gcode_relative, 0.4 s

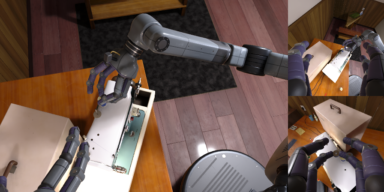R 665 295 410, 0 81 -58, 99 -10 -14, 39, tips 22 -29 176, 22 29 176, -22 17 173, -22 -17 173. L 520 540 717, 73 -44 -53, -42 -89 16, 151, tips 22 88 176, 22 -88 176, -22 -88 176, -22 88 176. Camera 301 485 1254, 28 -31 -91, -72 -69 2

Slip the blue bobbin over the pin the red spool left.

T1 G91 G1 X0.9 Y37.6 Z-24.1 A-1.9 B-7.1 C5.6 S38.8
